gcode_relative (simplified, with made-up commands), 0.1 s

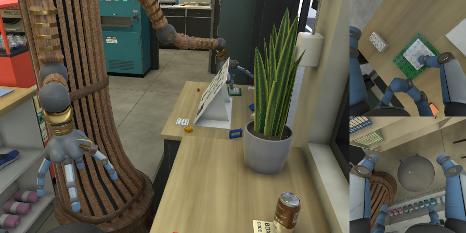R 443 -501 898, 12 0 -99, -70 -71 -8, 195, tips 0 -110 179, 109 0 179, 0 109 179, -109 0 179. L 445 831 802, 35 10 -93, 34 -94 3, 81, tips 0 50 178, 140 0 161, 0 -50 179, 26 0 113. Base. Camera 1065 -957 1487, -46 77 -45, 86 52 0

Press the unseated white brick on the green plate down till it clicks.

T1 G91 G1 X0.2 Y-0.3 Z-0.3
T2 G91 G1 X-0.3 Y-0.4 Z-0.6 A0.0 B0.0 C0.0 S78.0
